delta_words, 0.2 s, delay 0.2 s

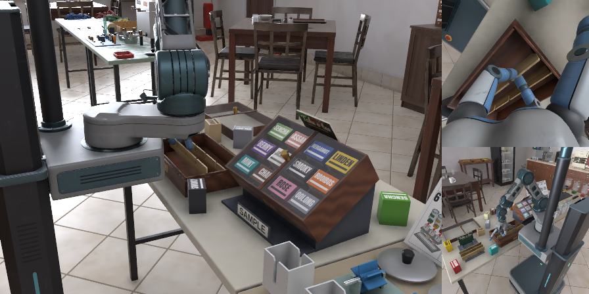R -140 520 1378, 6 100 -1, 90 -5 44, 0, tips 0 -8 156, 125 0 137, 0 8 157, -126 0 136. Base. Camera 594, 0 37 93, 100 -1 0

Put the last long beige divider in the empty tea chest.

R down 2 away 1 tipaway 0 open 1t500523484i501500499m500463468r500500500 B500500500
